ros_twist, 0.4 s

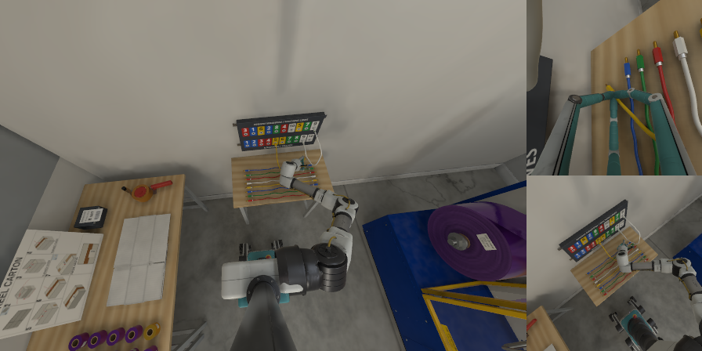R 681 -343 26, 53 -51 -68, -49 47 -73, 0, tips 0 -5 201, 6 1 196, -6 2 197. Base. Camera 45 -14 1136, 44 -4 -90, -9 -100 0

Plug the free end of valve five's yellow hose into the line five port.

twist: {linear: {x: -0.010, y: 0.009, z: 0.044}, angular: {x: 0.00, y: 0.00, z: 0.00}}
gripper: {position: 0.010}
thumb: {thumb_x: 0.000, thumb_y: -0.018, thumb_z: 0.000}
index: {index_x: 0.000, index_y: 0.000, index_z: 0.000}
middle: {middle_x: 0.000, middle_y: 0.000, middle_z: 0.000}
cmd_vel: {linear: {x: 0.000, y: 0.000}, angular: {z: 0.000}}
